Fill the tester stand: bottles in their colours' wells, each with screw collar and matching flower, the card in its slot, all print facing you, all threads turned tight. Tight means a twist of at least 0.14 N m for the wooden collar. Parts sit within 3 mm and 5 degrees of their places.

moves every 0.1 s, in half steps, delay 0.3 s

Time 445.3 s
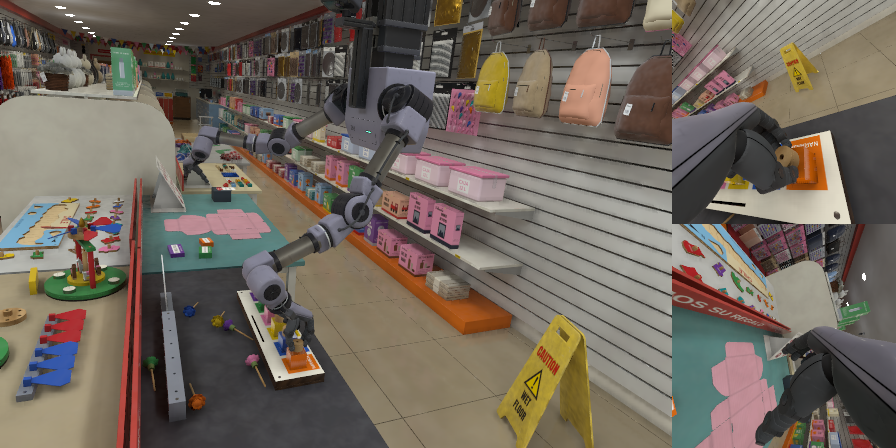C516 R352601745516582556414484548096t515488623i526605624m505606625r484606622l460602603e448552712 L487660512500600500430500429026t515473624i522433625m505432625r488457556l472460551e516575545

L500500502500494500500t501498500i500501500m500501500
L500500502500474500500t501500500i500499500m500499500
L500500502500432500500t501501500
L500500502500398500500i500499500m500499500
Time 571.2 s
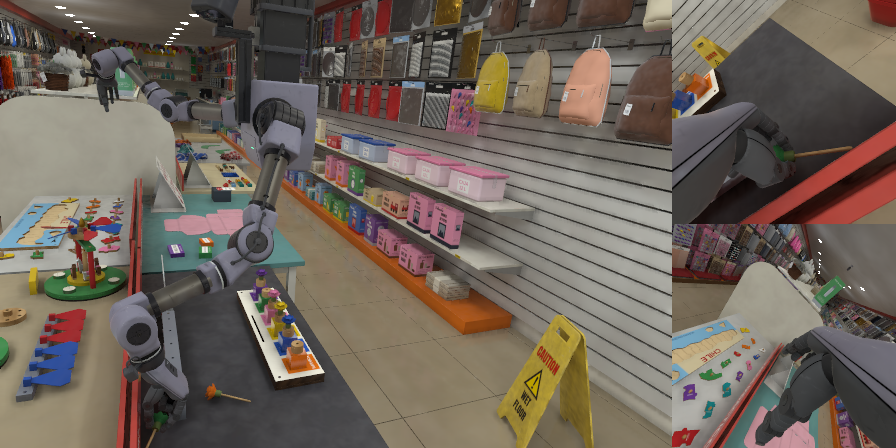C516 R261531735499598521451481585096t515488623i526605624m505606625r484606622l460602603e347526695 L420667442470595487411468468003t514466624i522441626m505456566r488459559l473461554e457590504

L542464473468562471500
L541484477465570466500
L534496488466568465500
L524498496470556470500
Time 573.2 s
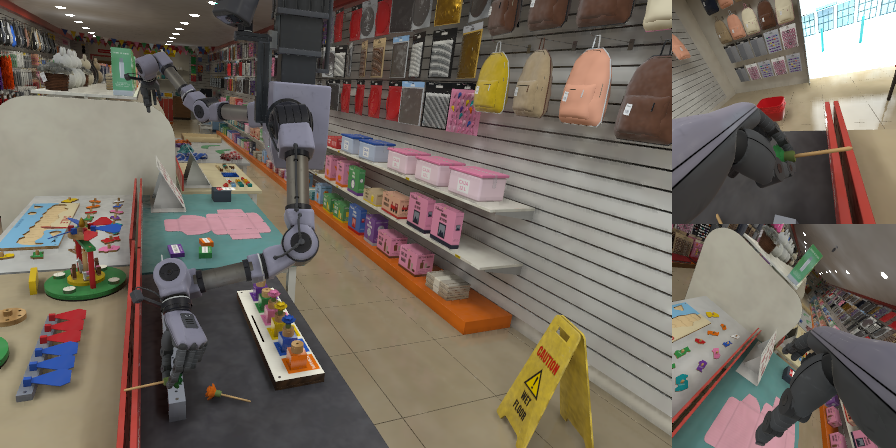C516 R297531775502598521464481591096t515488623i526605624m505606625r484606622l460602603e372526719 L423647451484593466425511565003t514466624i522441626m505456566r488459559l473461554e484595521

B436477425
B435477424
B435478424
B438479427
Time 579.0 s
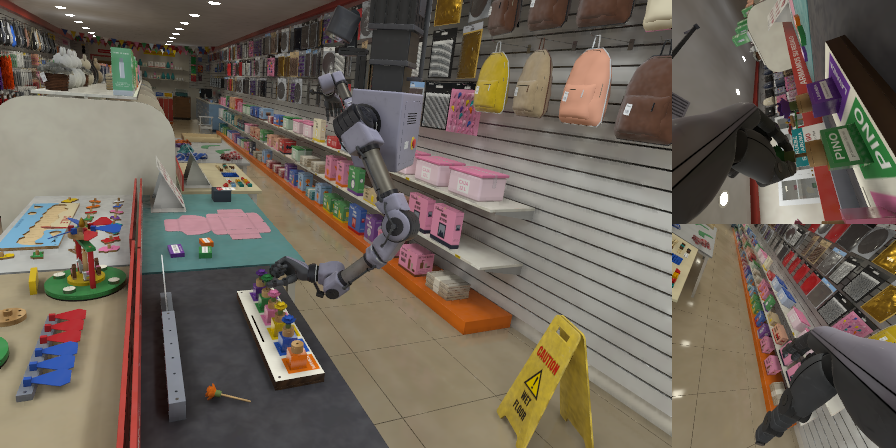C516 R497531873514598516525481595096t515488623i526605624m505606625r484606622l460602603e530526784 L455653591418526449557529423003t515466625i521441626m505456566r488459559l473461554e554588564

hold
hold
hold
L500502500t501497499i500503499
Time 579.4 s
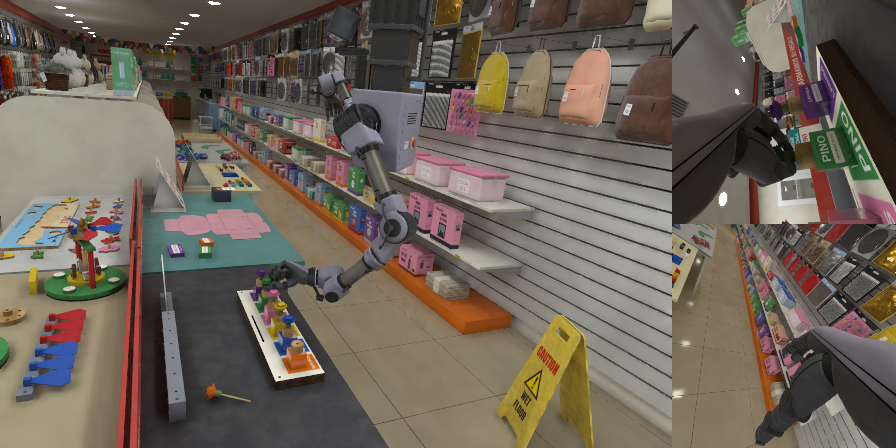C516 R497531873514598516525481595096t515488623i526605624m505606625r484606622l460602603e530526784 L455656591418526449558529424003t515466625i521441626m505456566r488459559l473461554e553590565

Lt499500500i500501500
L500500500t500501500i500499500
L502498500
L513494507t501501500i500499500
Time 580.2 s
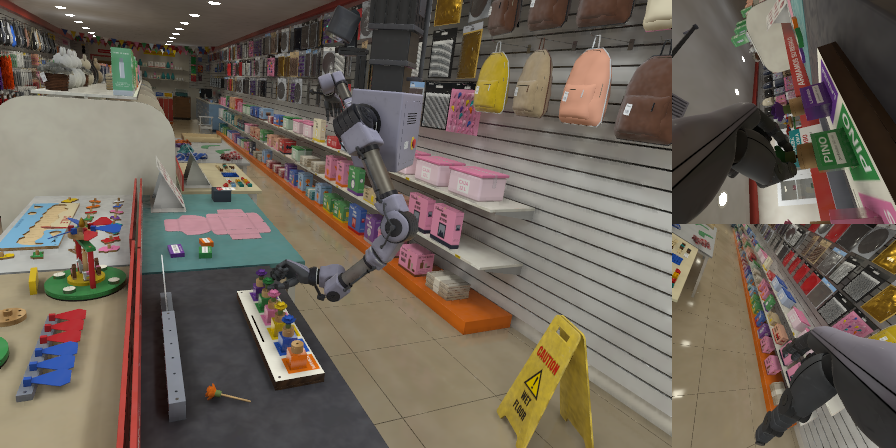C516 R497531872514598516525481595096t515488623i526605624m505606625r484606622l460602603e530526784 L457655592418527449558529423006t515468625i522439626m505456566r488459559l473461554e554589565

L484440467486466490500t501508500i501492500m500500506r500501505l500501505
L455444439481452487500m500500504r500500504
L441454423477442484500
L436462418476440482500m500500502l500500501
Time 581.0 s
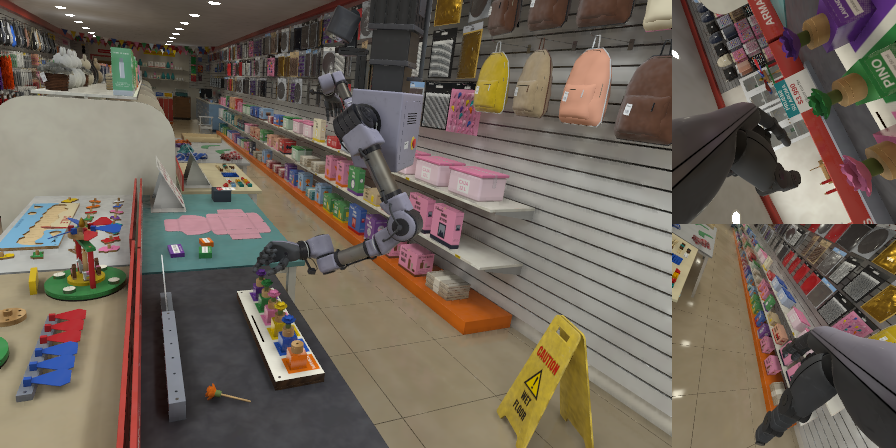C516 R497531873514598516525481595096t515488623i526605624m505606625r484606622l460602603e530526784 L451636575460522411591504460023t515480625i523428626m505457574r489460566l473463559e560590574

hold
L498500500
hold
hold
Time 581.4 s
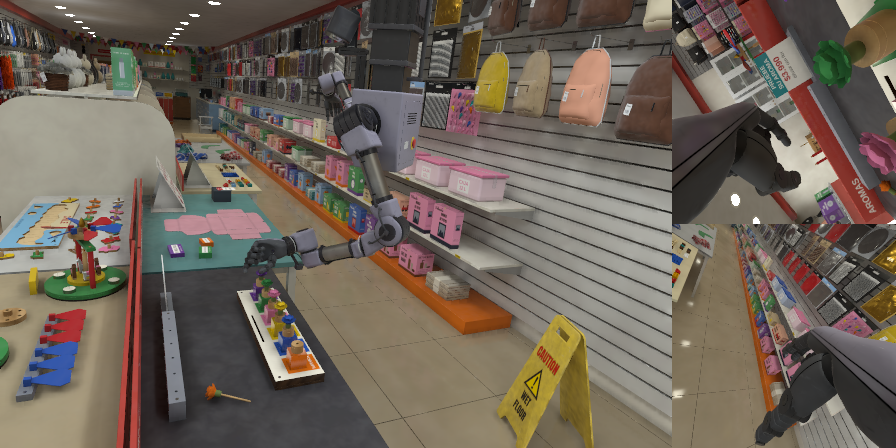C516 R497531873514598516525481595096t515488623i526605624m505606625r484606622l460602603e530526784 L447633568477518404597495475023t515480625i523428626m505457574r489460566l473463559e551596577

hold
hold
L498500500
hold
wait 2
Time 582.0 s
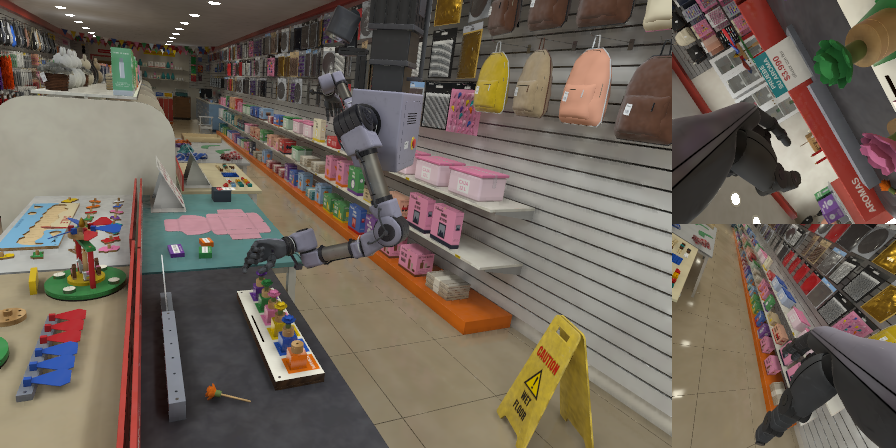C516 R497531873514598516525481595096t515488623i526605624m505606625r484606622l460602603e530526784 L447633568477518404597495476023t515480625i523428626m505457574r489460566l473463559e551596577

B502502504
B505508514
B509516528
L497498497500500502500 B513524542
B517532555
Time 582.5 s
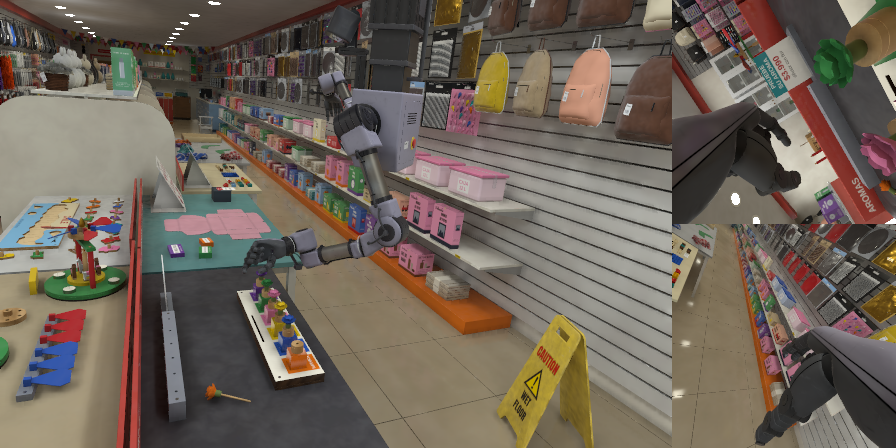C516 R496531872514598516525481595096t515488623i526605624m505606625r484606622l460602603e529526783 L447633568477518404597495476023t515480625i523428626m505457574r489460566l473463559e550596577

L497498497 B520537563
B522541570
B523543574
B522542572
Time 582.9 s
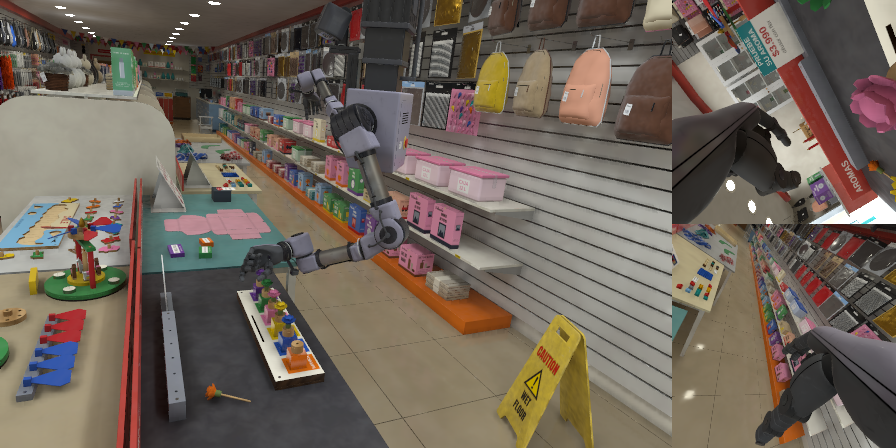C516 R462531858512598517513481597096t515488623i526605624m505606625r484606622l460602603e505526774 L448633550488517402599496487023t515480625i523428626m505457574r489460566l473463559e550596571

B520540569
B519536563
B516530552
B512522539
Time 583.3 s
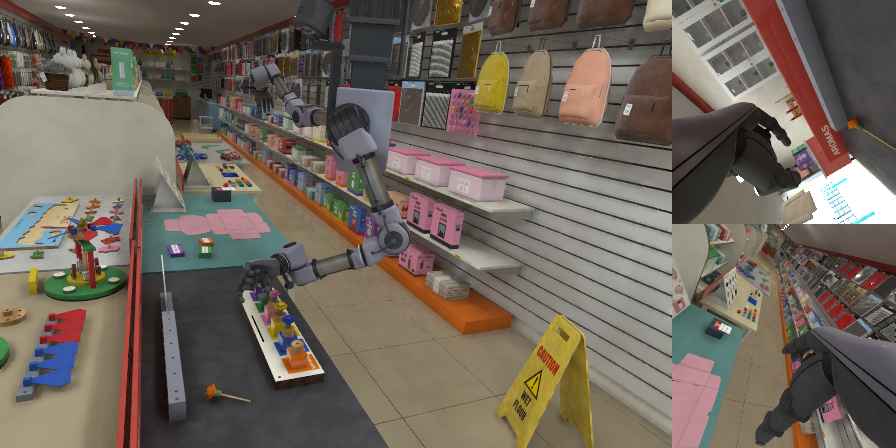C516 R403531822508598519492481598096t515488623i526605624m505606625r484606622l460602603e464526749 L456633517509517402600496509023t515480625i523428626m505457574r489460566l473463559e551596560

B508514525
B504506511
hold
hold
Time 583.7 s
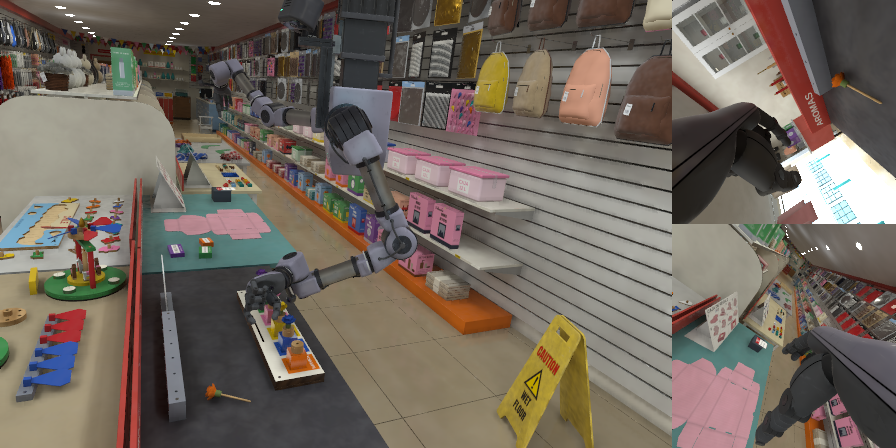C516 R365531786505598520476481595096t515488623i526605624m505606625r484606622l460602603e437526724 L466633494525517405597496525023t515480625i523428626m505457574r489460566l473463559e553596552

hold
hold
hold
hold
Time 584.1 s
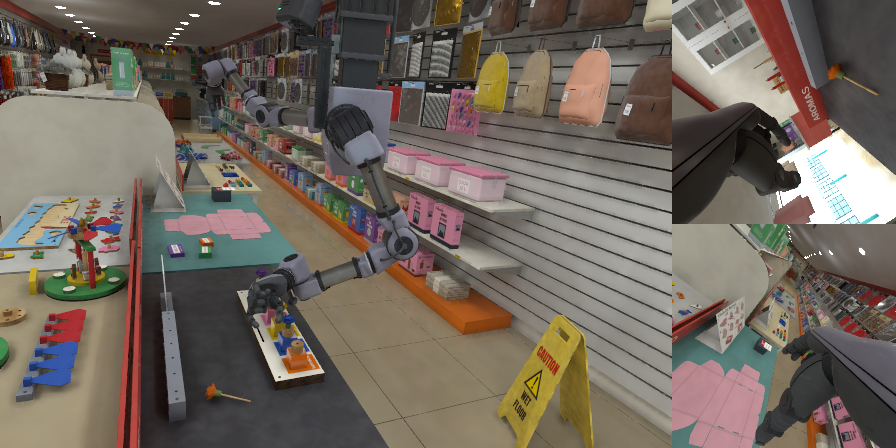C516 R361531782504598521475481595096t515488623i526605624m505606625r484606622l460602603e434526721 L468633492527517405596496527023t515480625i523428626m505457574r489460566l473463559e554596551

L495506497510508492500
L487514493522516485500
L478522488537526476500
L469526484547534469500
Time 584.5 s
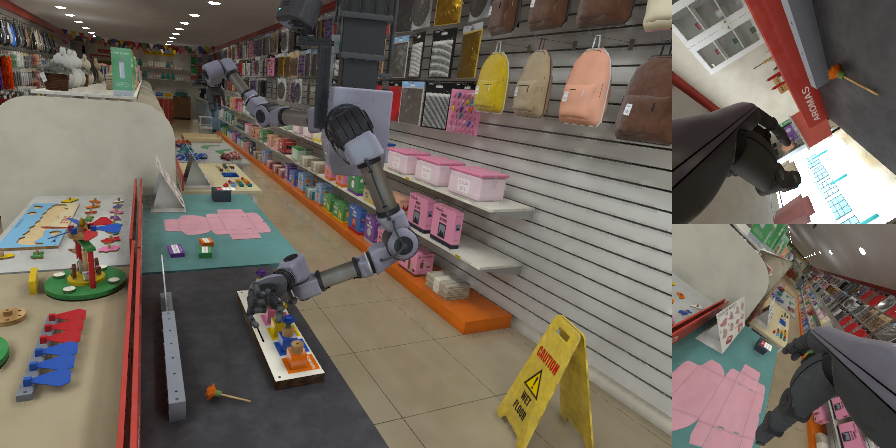C516 R361531782504598520475481595096t515488623i526605624m505606625r484606622l460602603e434526721 L468633492527518405596495526023t515480625i523428626m505457574r489460566l473463559e554596551

L464528481554540464500
L463530482554540464500
L465532485552538466500
L463532484554538466500
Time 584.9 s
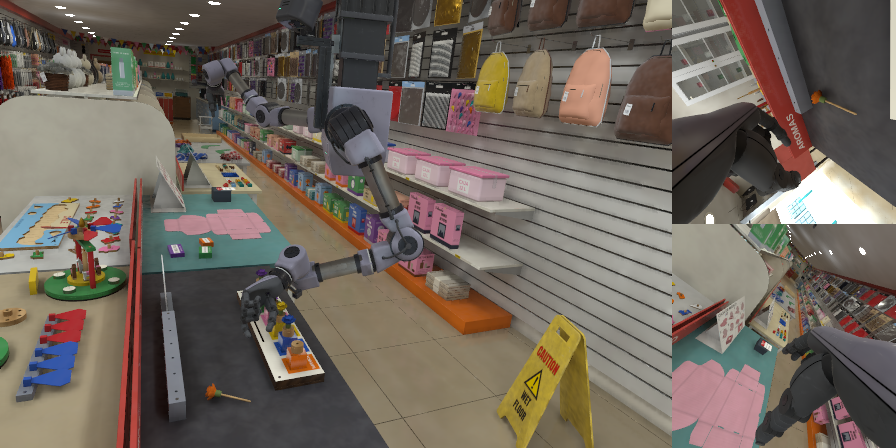C516 R361531782504598520475481595096t515488623i526605624m505606625r484606622l460602603e434526721 L462639489513541410596471501023t515480625i523428626m505457574r489460566l473463559e556594545

L463532482556538465500
L464534481557540463500
L462538478557540461500
L459538475557538461500
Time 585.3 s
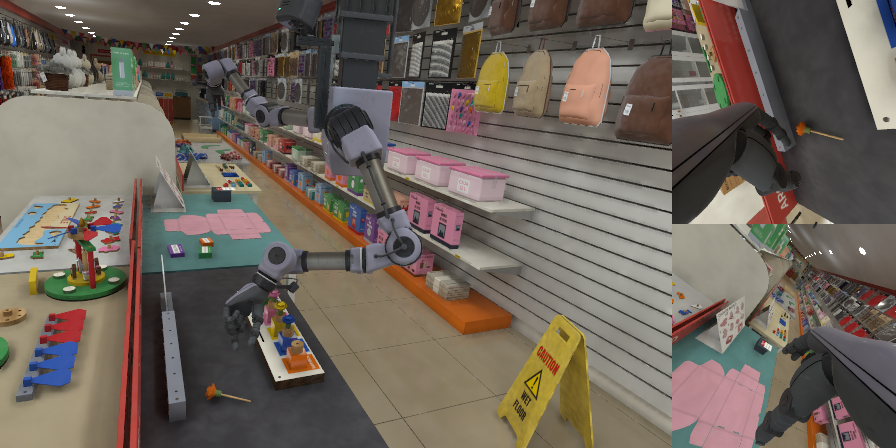C516 R361531782504598520475481595096t515488623i526605624m505606625r484606622l460602603e434526721 L454647486504571429580456460023t515480625i523428626m505457574r489460566l473463559e550590520

L458536477557538463500
L462536480554534466500
L466536487546530472500
L477532494532520481500
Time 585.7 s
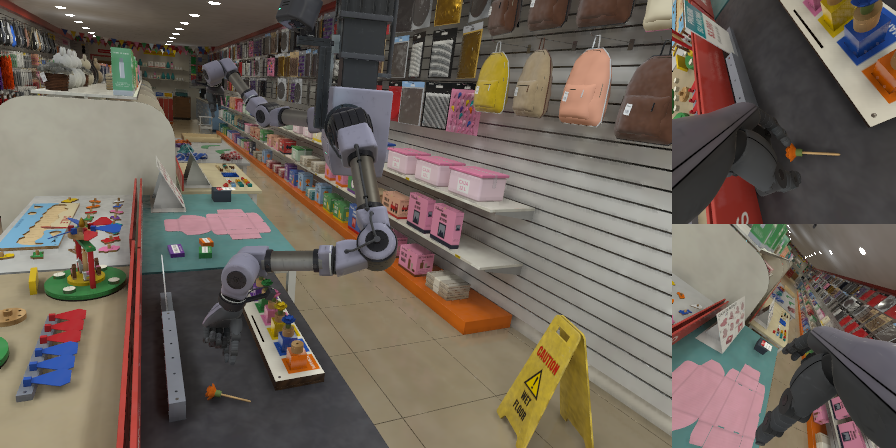C516 R361531782504598520475481595096t515488623i526605624m505606625r484606622l460602603e434526721 L446656482511591460550461423023t515480625i523428626m505457574r489460566l473463559e530584498

L488526499515510489500
L498518501506504493500
L500510502
hold
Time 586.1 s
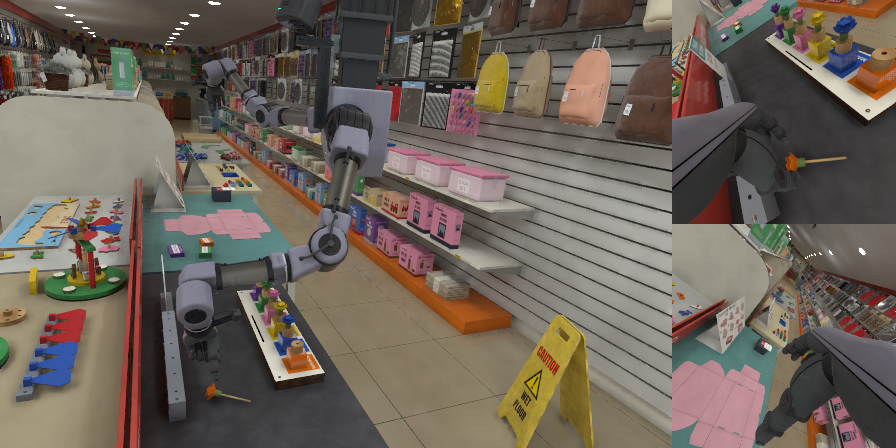C516 R361531782504598521475481595096t515488623i526605624m505606625r484606622l460602603e434526721 L440663480522596485528479406023t515480625i523428626m505457574r489460566l473463559e501589501

hold
hold
hold
hold
L501502502
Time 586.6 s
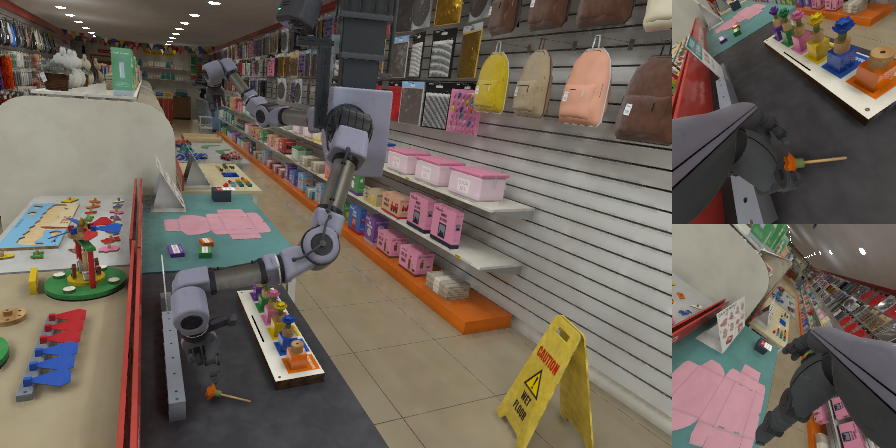C516 R361531782504598520475481595096t515488623i526605624m505606625r484606622l460602603e434526721 L440664481524596486527480406023t515480625i523428626m505457574r489460566l473463559e496589503

hold
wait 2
L509496504506502501500
L520494509512504501500
L534492513519504499500
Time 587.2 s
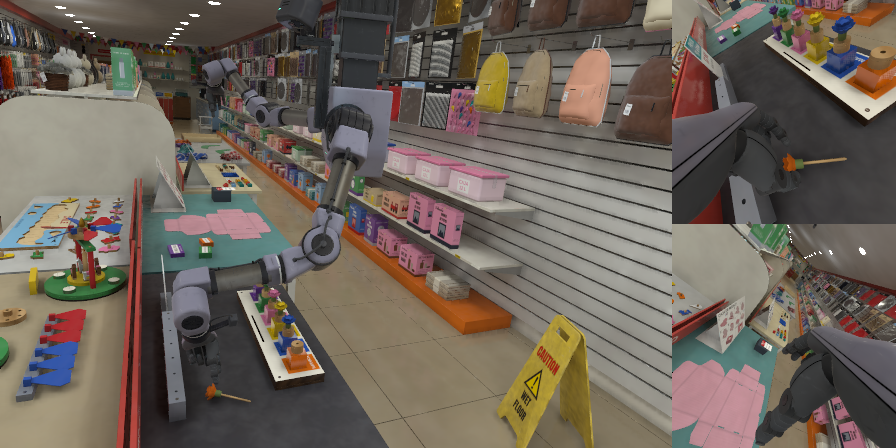C516 R361531782504598520475481595096t515488623i526605624m505606625r484606622l460602603e434526721 L440665481524596486527480406023t515480625i523428626m505457574r489460566l473463559e496589504

L539490516523504498500
L535490515523506500500
L528494511516504500500
L513496507508502500500
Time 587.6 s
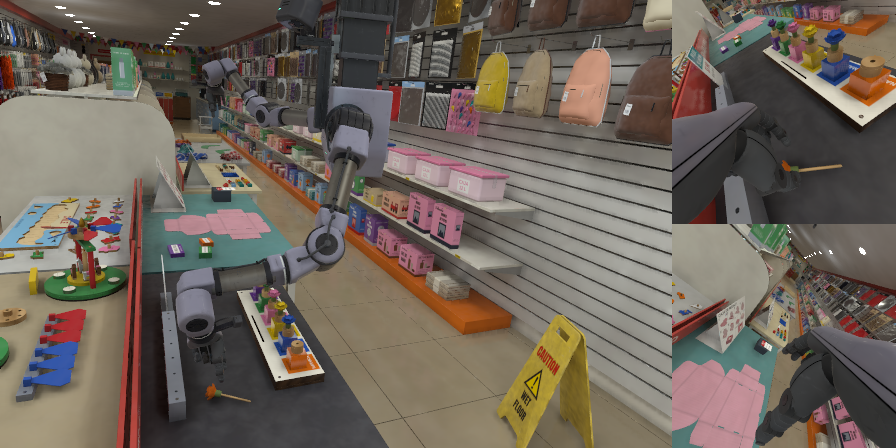C516 R361531782504598520475481595096t515488623i526605624m505606625r484606622l460602603e434526721 L444664483524597493525487404023t515480625i523428626m505457574r489460566l473463559e499588501

hold
L500500500
hold
hold
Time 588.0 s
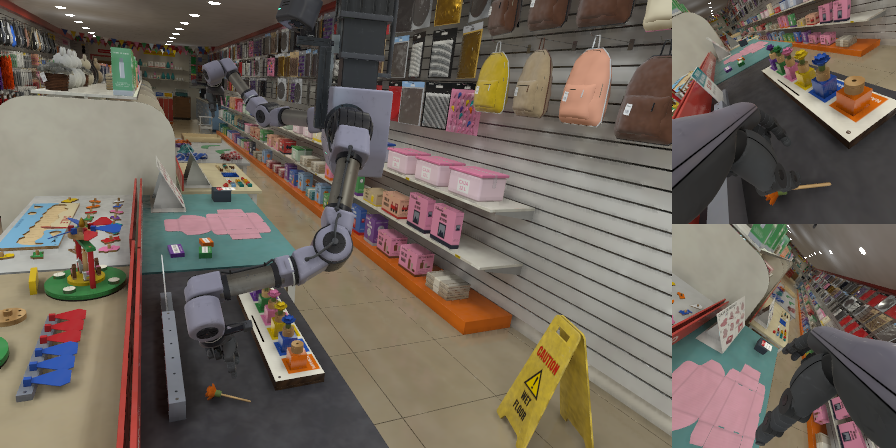C516 R361531782504598520475481595096t515488623i526605624m505606625r484606622l460602603e434526721 L450662486524597504522499402023t515480625i523428626m505457574r489460566l473463559e503587499

hold
B504501500
B515504502
B526508504
B529509505
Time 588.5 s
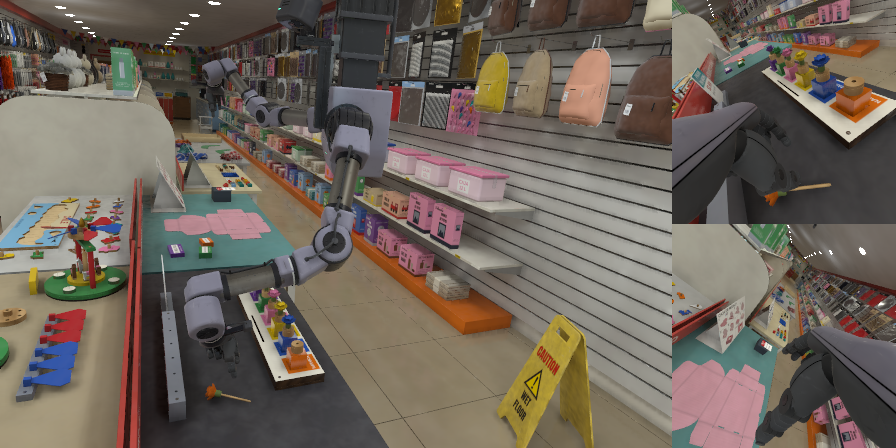C516 R361531782504598520475481595096t515488623i526605624m505606625r484606622l460602603e434526721 L450662486524597504522499402023t515480625i523428626m505457574r489460566l473463559e503587499

B520506503
hold
hold
hold
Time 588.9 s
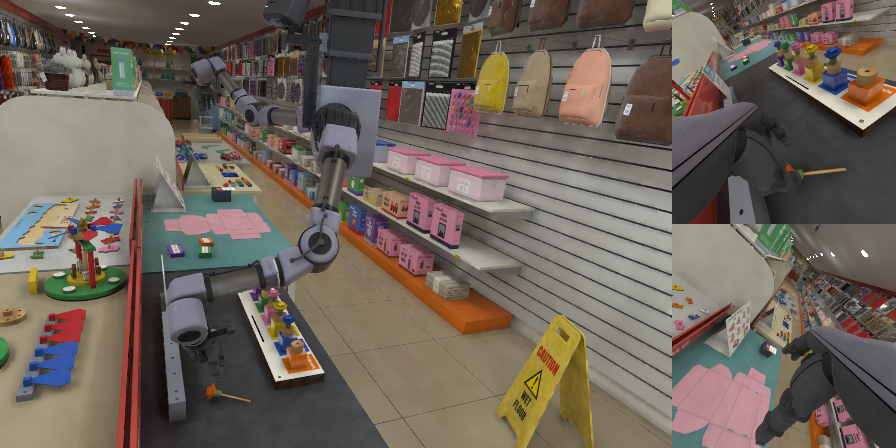C516 R349531775504598520473481595096t515488623i526605624m505606625r484606622l460602603e424526716 L440662481524597504523499403023t515480625i523428626m505457574r489460566l473463559e496587495

hold
hold
hold
L500502500
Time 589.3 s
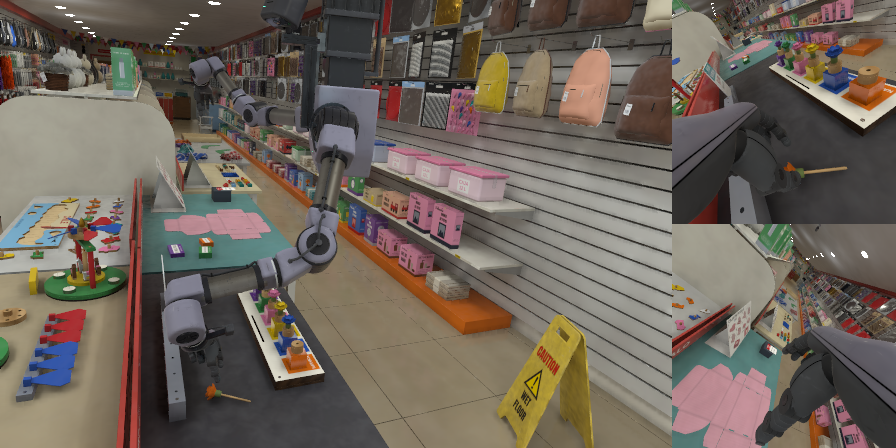C516 R349531776504598520474481595096t515488623i526605624m505606625r484606622l460602603e422526715 L441662481524597505523499403023t515480625i523428626m505457574r489460566l473463559e494587494

L500506500
L500510500
L500512500
L500508498
L498504500
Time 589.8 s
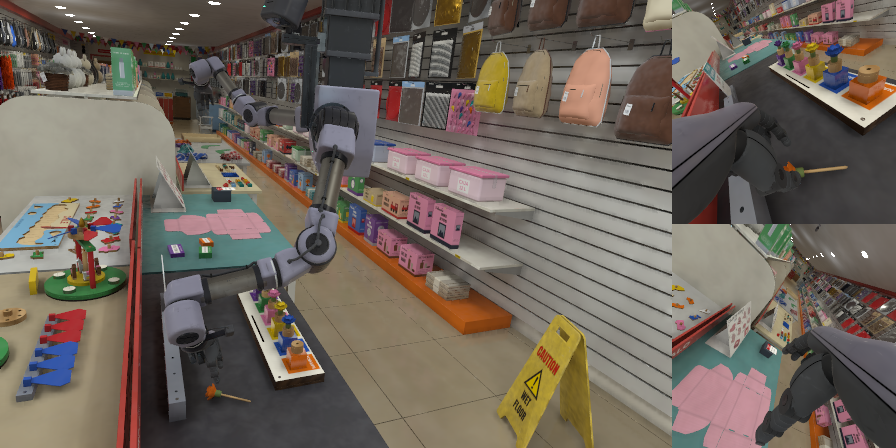C516 R349531776504598520474481595096t515488623i526605624m505606625r484606622l460602603e422526715 L441663481524597505523499403023t515480625i523428626m505457574r489460566l473463559e494587495

hold
L500502500
hold
hold
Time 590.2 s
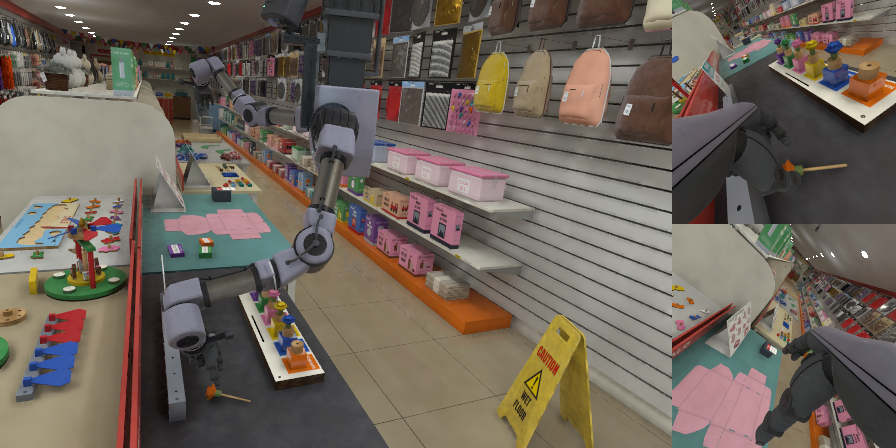C516 R349531776504598520474481595096t515488623i526605624m505606625r484606622l460602603e422526715 L440665481524597505523499403023t515480625i523428626m505457574r489460566l473463559e492587495

L500508500t500496500i500503500
L500520500t499493500i499507500
L498536500
L499546498t500494499i500507499
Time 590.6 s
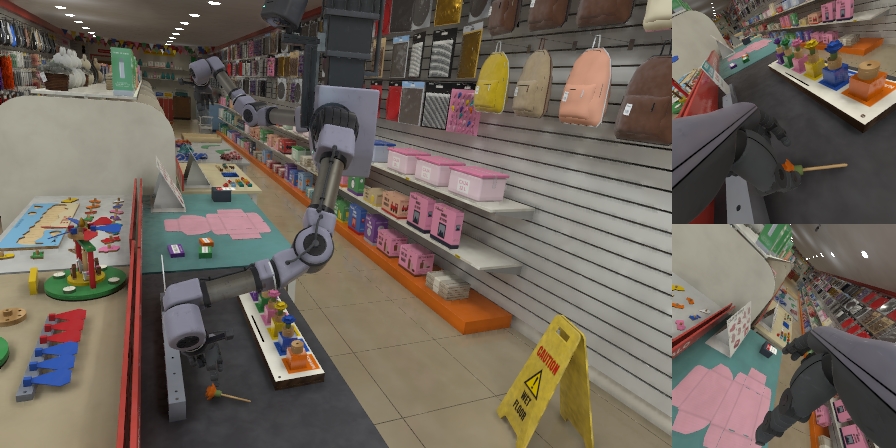C516 R349531776504598520474481595096t515488623i526605624m505606625r484606622l460602603e422526715 L441665481524597504523499403023t515480625i523428626m505457574r489460566l473463559e492587495

L498548500500500500500t500494499i499507499
L500542500t500495500i499506500
L500526500
L500514500t500497500i500504500
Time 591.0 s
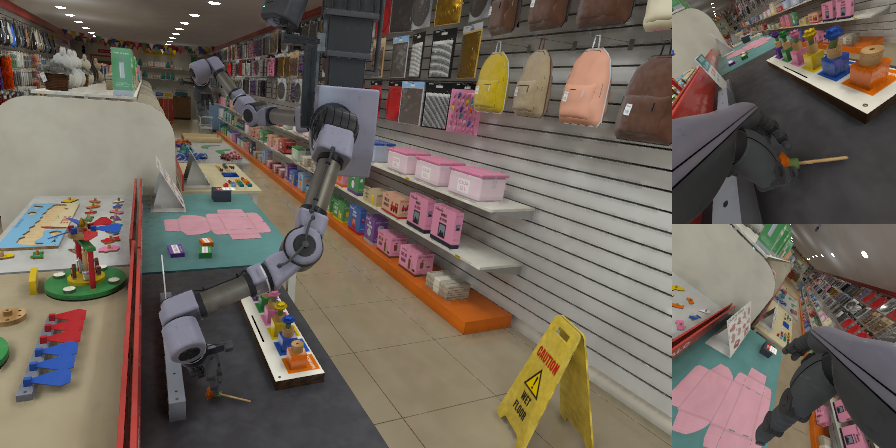C516 R349531776504598520474481595096t515488623i526605624m505606625r484606622l460602603e422526715 L440673480524597505523499403011t515472625i522436626m505457574r489460566l473463559e486589499

Lt500495500i499506500
Lt500498499i500502499
Lt501495498i500505498m500500499r500500499l500500499
Lt501493498i499506497m500500497r500500497l500500498
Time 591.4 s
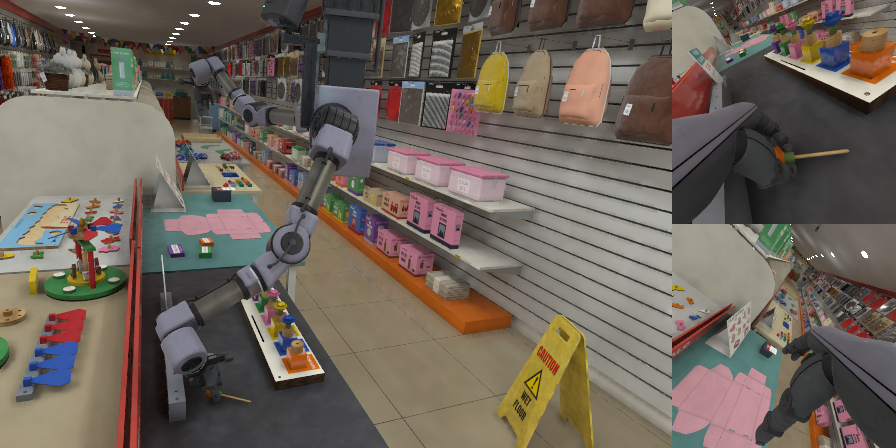C516 R349531776504598520474481595096t515488623i526605624m505606625r484606622l460602603e422526715 L441678481524597505523499403005t515468625i522441626m505457574r489460566l473463559e478588501

Lm500500497l500500497
Lm500500497r500500497
Lm500500497r500500497l500500498
L500492500m500500497l500500498
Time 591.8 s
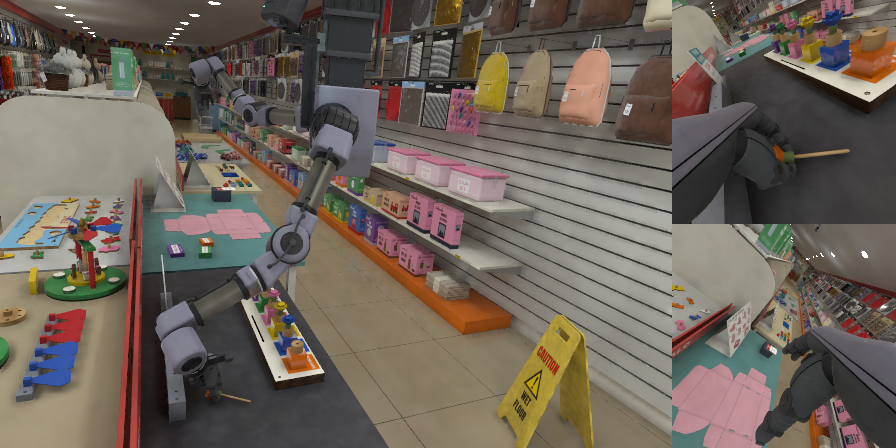C516 R349531776504598520474481595096t515488623i526605624m505606625r484606622l460602603e422526715 L441678481524597505523499403003t515467624i521442625m505456572r489460564l473463558e478588501

L498480501
L489466510500500506500m500500497r500499498l500499498
L478452523500502515500
L465444543499502527500
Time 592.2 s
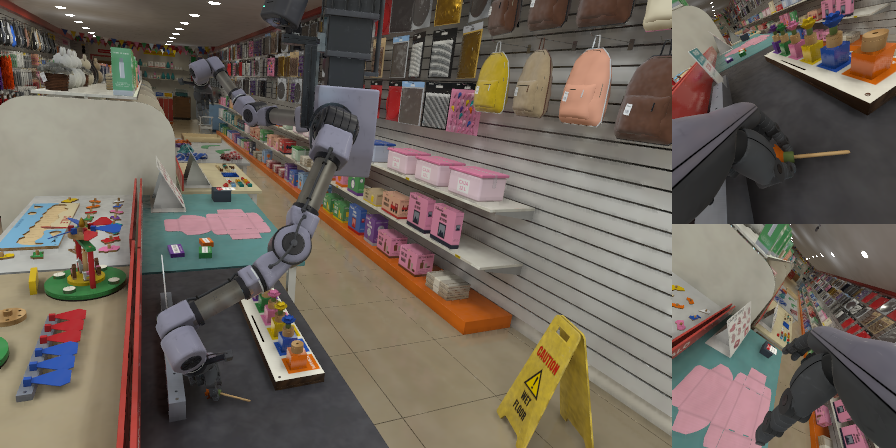C516 R349531776504598520474481595096t515488623i526605624m505606625r484606622l460602603e422526715 L440677481524597505523499403003t514467624i521442625m505456568r489460561l473463555e479589501

L450440558501502535500
L444438568502504540500
L437436571502504542500
L435438570501504544500
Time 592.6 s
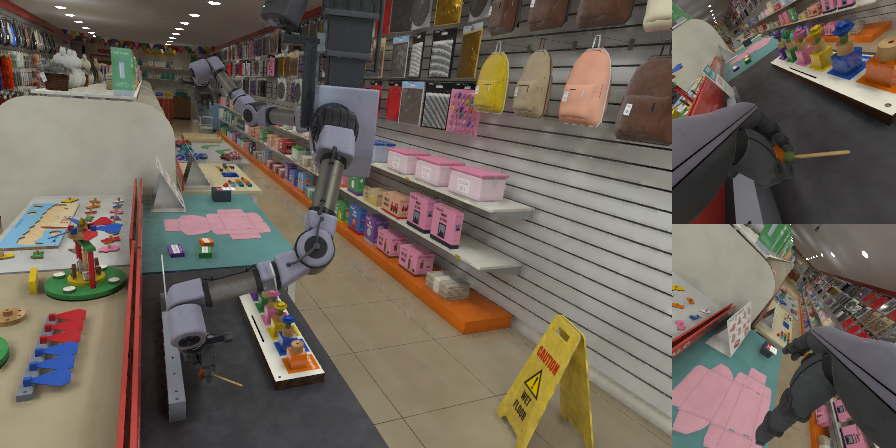C516 R349531775504598520473481595096t515488623i526605624m505606625r484606622l460602603e422526715 L434667487510599503521501402003t514467624i521442625m505456566r488459559l473462554e493590498

L435440570503504546500
L434440572503504546500
L437444569501502544500
L439446563502502540500
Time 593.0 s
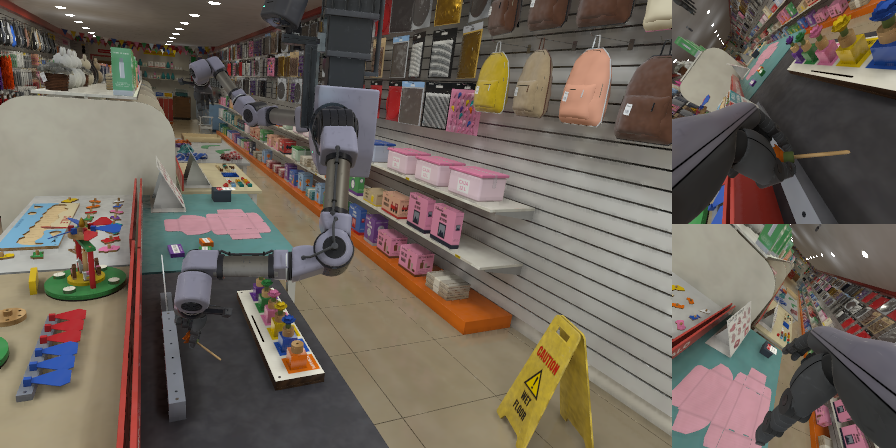C516 R349531776504598520474481595096t515488623i526605624m505606625r484606622l460602603e422526715 L419653502479598504517508402003t514467624i521442625m505456566r488459559l473462554e504589496

L447452557501502535500
L458464543501502529500
L475478527499502518500
L489488512
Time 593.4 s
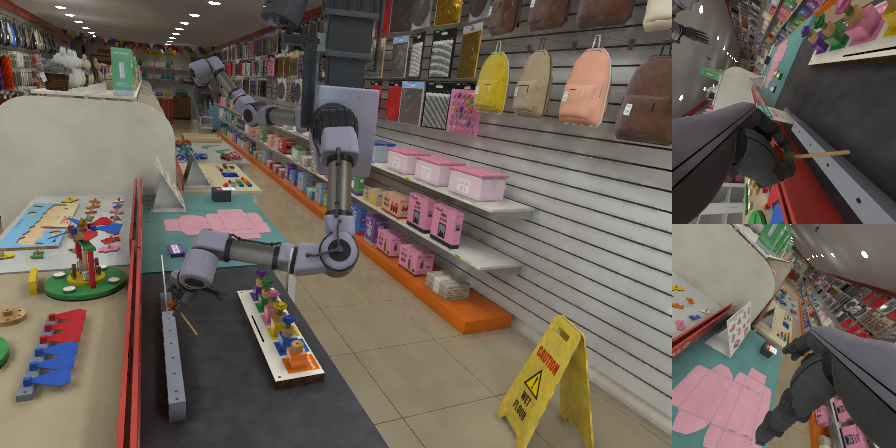C516 R349531776504598520474481595096t515488623i526605624m505606625r484606622l460602603e422526715 L405640517451587506511513402003t514467624i521442625m505456566r488459559l473462554e508591499

L495496503501500502500
hold
hold
B499500501
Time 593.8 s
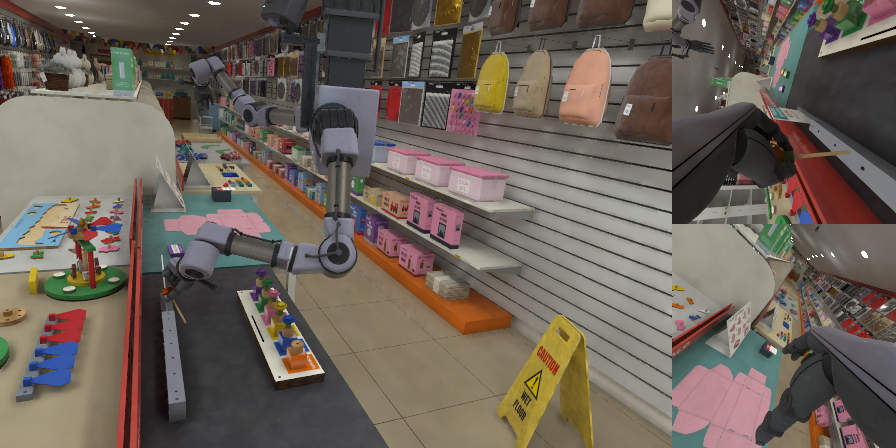C516 R349531776504598520474481595096t515488623i526605624m505606625r484606622l460602603e422526715 L400636522442581506509514401003t514467624i521442625m505456566r488459559l473462554e507594503

B492499510
B480497527
B467494544
B457492556
B453492561
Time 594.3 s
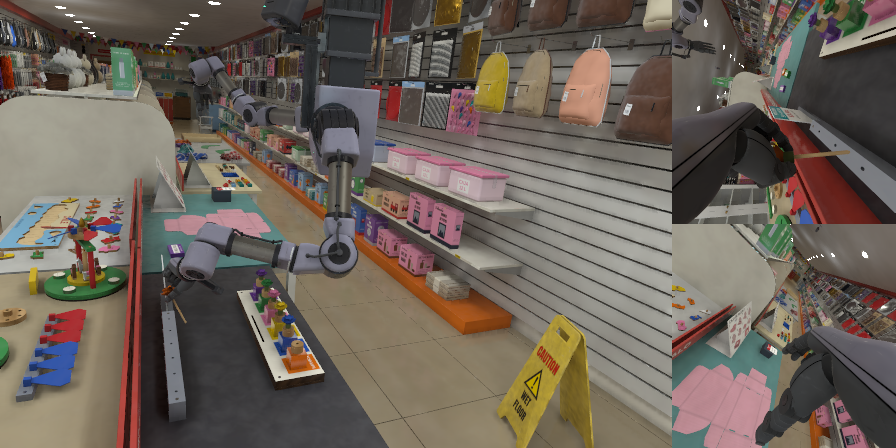C516 R348531774504598520473481594096t515488623i526605624m505606625r484606622l460602603e422526715 L401636521441581506510515402003t514467624i521442625m505456566r488459559l473462554e509593504

B456493557
B464494548
B477496532
B490498514
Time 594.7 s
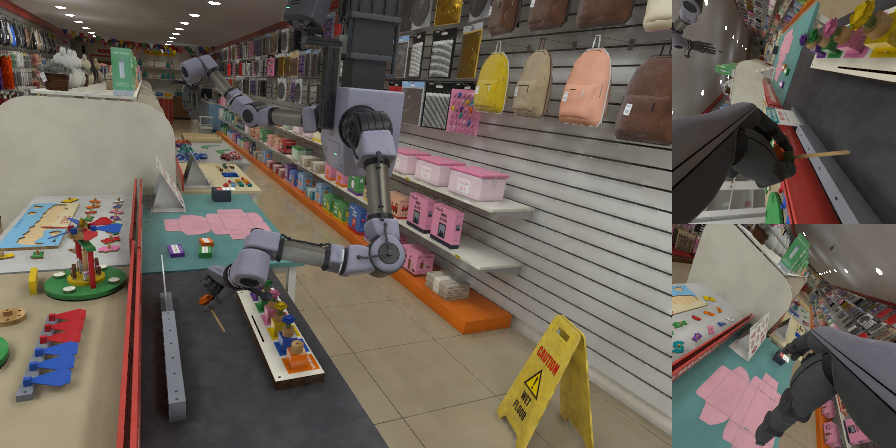C516 R340531754501598521458481589096t515488623i526605624m505606625r484606622l460602603e422526706 L432636511441581497525515404003t514467624i521442625m505456566r488459559l473462554e541593511

B490500513
B480502527
B466504545
B456504556
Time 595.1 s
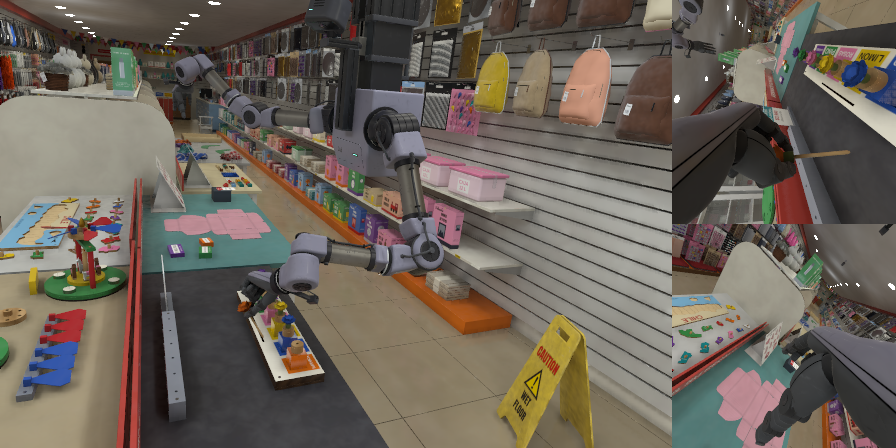C516 R337531739499598521449481584096t515488623i526605624m505606625r484606622l460602603e423526700 L454636508442581491534515407003t514467624i521442625m505456566r488459559l473462554e562593518

B452504561
Lt503494498l500499500 B455503557
B465502545
B479502527
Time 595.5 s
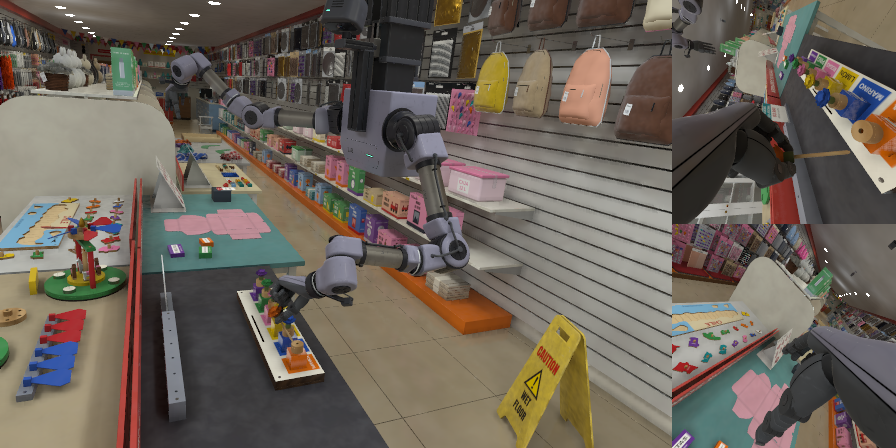C516 R336531719496598520440482578096t515488623i526605624m505606625r484606622l460602603e427526691 L479636503443581484545515412003t514467624i521442625m505456566r488459559l473462554e585593526

hold
hold
hold
hold
